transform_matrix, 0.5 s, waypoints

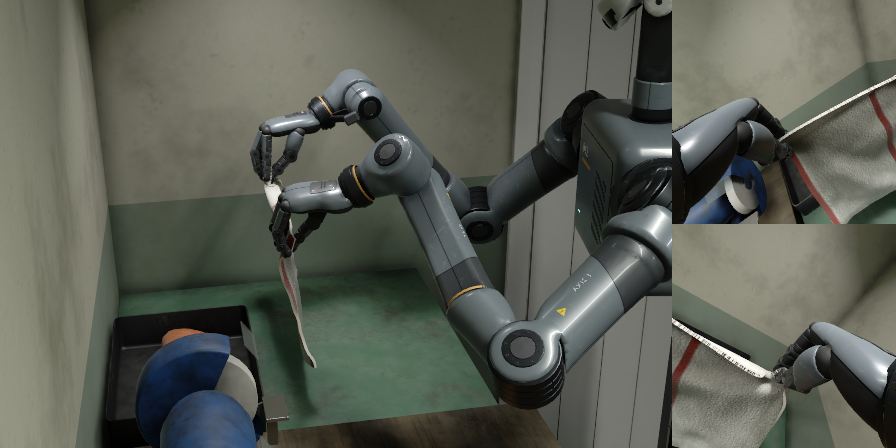R 673 -217 1159, 35 20 -92, 92 12 37, 0, tips 15 39 123, 24 48 124, 6 52 126, -13 48 121. L 609 82 1152, 36 -15 -92, -93 -6 -36, 0, tips 17 -40 124, 24 -54 126, 6 -50 126, -13 -48 121. Base. Camera 479 1431 1732, 4 -92 -38, -100 -3 -2
right matrix: -0.181 0.920 0.348 0.673 0.973 0.117 0.198 -0.217 0.141 0.375 -0.916 1.159; gripper: 0.000; thumb: 0.015 0.039 0.123; index: 0.024 0.048 0.124; middle: 0.006 0.052 0.126; ring: -0.013 0.048 0.121
left matrix: 0.002 -0.932 0.363 0.609 -0.986 -0.062 -0.154 0.082 0.166 -0.358 -0.919 1.152; gripper: 0.000; thumb: 0.017 -0.040 0.124; index: 0.024 -0.054 0.126; middle: 0.006 -0.050 0.126; ring: -0.013 -0.048 0.121
base: 0.000 0.000 0.000

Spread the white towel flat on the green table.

right matrix: -0.178 0.929 0.325 0.695 0.973 0.118 0.196 -0.212 0.144 0.352 -0.925 1.103; thumb: 0.023 0.077 0.103; index: 0.022 0.026 0.112; middle: 0.006 0.038 0.118; ring: -0.013 0.047 0.121
left matrix: 0.005 -0.940 0.341 0.631 -0.986 -0.061 -0.153 0.089 0.165 -0.335 -0.927 1.097; thumb: 0.023 -0.081 0.101; index: 0.022 -0.028 0.113; middle: 0.006 -0.035 0.117
